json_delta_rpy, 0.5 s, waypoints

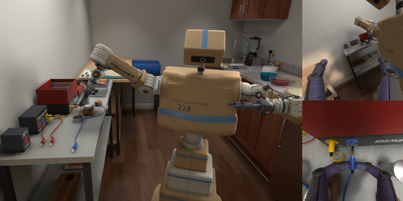R 40 -706 33, 15 -48 -86, -96 -26 -2, 8, tips 0 -12 130, 0 12 131. L 258 151 215, 7 -99 -7, -96 -5 -27, 126, tips 0 75 146, 0 -74 147. Base. Camera 1151 4 525, -92 -22 -34, -24 97 3

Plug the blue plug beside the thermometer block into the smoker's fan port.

{"right": {"position": {"x": -0.4, "y": -4.0, "z": 5.4}, "rotation": {"roll": -0.9, "pitch": 1.1, "yaw": 4.3}, "grip": 0.00, "thumb": {"thumb_x": 0.0, "thumb_y": 25.1, "thumb_z": -20.8}, "index": {"index_x": 0.0, "index_y": -35.0, "index_z": -31.8}}, "left": {"position": {"x": 0.1, "y": 0.6, "z": -0.3}}}
